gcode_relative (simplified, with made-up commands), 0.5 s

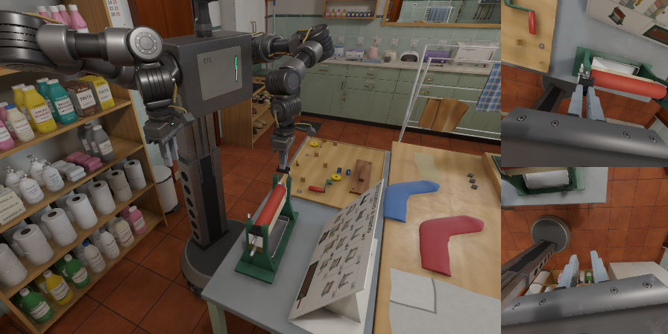R 348 -391 1230, 0 0 -100, 48 -88 0, 24. L 479 -46 1100, 0 0 -100, 35 -94 0, 9. Base. Camera 948 -690 1614, -58 60 -55, 73 69 -3

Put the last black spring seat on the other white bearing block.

T2 G91 G1 X0.4 Y-0.4 Z-40.4 A0.0 B0.0 C0.0 S0.0
